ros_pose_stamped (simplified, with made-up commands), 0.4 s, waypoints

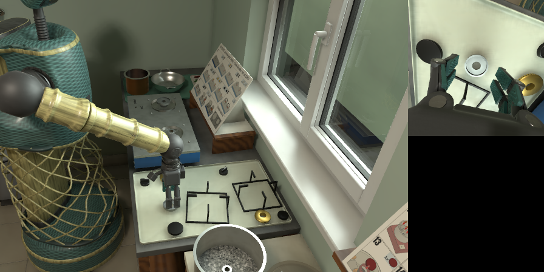R 695 -326 63, 0 0 -100, -44 90 0, 78. Base. Camera 982 -1244 1006, -16 81 -57, 97 23 5
pose: {position: {x: 0.6945, y: -0.3262, z: 0.0627}, orientation: {x: -0.226, y: 0.974, z: 0.001, w: 0.003}}
gripper: {position: 0.0781}
base: {forward: 0.0000, left: 0.0000, turn_left: 0.000}

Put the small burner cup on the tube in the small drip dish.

pose: {position: {x: 0.6931, y: -0.3269, z: 0.0258}, orientation: {x: -0.226, y: 0.974, z: -0.001, w: 0.005}}
